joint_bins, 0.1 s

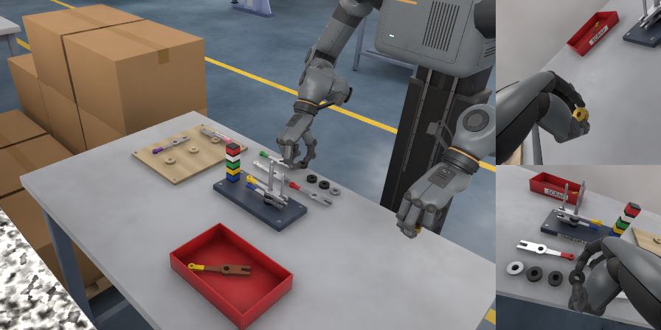R joints -1 30 -43 124 2 -68 64, 449 -60 26, -4 33 -94, 100 -7 -7, 10, tips 17 27 108, 25 63 109, 6 44 66, -13 40 59. L joints 78 95 -122 131 9 -36 99, 475 279 76, 1 0 -100, -100 4 -1, 21, tips 17 -27 123, 25 -65 125, 6 -64 124, -14 -42 56. Torso joints 691. Base. Camera 1130 561 619, -53 -65 -55, -78 62 2

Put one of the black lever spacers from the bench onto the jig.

133 127 131 137 133 115 127 0 128 128 128 128 128 128 128 129 128 128 128 128 128 128 128 128 128 128 128 17 128 128 128 128 128 128 128 128 128 128 128 128 128 128 128 128
